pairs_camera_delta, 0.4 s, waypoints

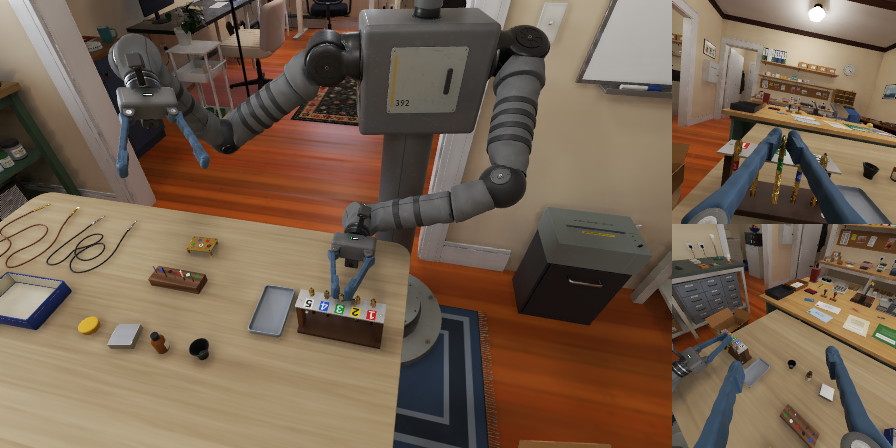R -315 -110 655, 37 89 -26, -83 20 -52, 124. L 13 133 707, -20 57 -79, -98 -15 15, 8. Camera 692, -1 -74 -68

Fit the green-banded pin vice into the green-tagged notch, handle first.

R: position x=+0 y=+0 z=+0 | L: position x=+0 y=+8 z=+11 rotation rx=+0.1 ry=+0.0 rz=+0.1 grip=-8
